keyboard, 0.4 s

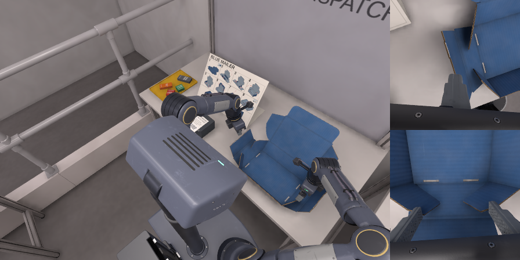R 399 935 338, 2 100 2, 70 -3 71, 104. L 142 876 619, 24 97 -5, 32 -13 -94, 0. Base. Camera 1831, -7 80 59, 100 9 0

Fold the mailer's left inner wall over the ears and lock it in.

L> a5 f49 w19 k9 q15 l6
